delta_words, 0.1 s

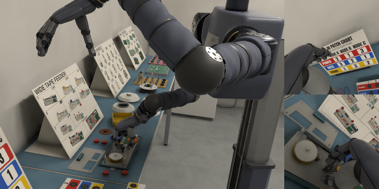R -27 662 1179, 0 100 0, -98 0 19, 23, tips 15 28 124, 24 66 126, 6 66 125, -10 41 66, -22 39 59. L -168 197 801, 0 100 0, 99 0 10, 96, tips 15 12 123, 21 -106 124, 4 -106 125, -13 -107 122, -28 -104 102. Base. Camera 699, 3 35 94, 100 -7 0

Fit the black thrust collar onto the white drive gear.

R right 0 tipaway 0 close 2t500502500i500497500m500498500r500500500l500500500 L right 0 tipaway 0 B500500500
